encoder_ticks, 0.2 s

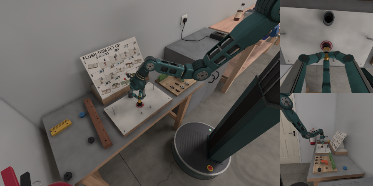R joints -16 26 80 12 -68 162, 564 159 101, 0 0 -100, -84 -54 0, 12, tips 0 -13 152, 13 7 152, -13 8 152. Torso joints 788. Base. Camera 340 663 709, 27 -63 -72, -94 -35 -5
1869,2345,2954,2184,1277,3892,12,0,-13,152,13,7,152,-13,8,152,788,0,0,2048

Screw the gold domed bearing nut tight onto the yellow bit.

1866,2343,2956,2172,1282,3905,14,0,-15,152,14,8,152,-13,7,152,788,0,0,2048
